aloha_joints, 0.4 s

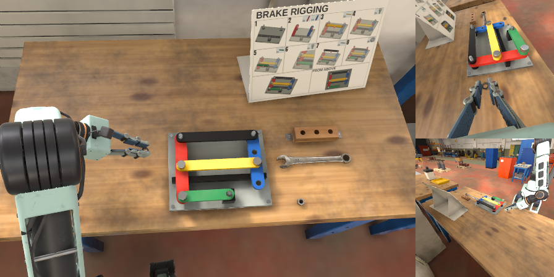R joints 20 39 29 115 -70 69 -30, 455 -162 926, -4 -70 -72, -100 6 0, 18. Torso joints 363. Base. Camera 76 -222 1812, 38 -14 -91, -23 -97 5
[0.342, 0.678, 0.508, 2.008, -1.229, 1.200, -0.518, 0.13, 0.363, 0.000, 0.000, 0.000]

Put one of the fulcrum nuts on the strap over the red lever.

[0.492, 0.516, 0.515, 2.172, -1.436, 1.003, -0.670, 0.00, 0.363, 0.000, 0.000, 0.000]
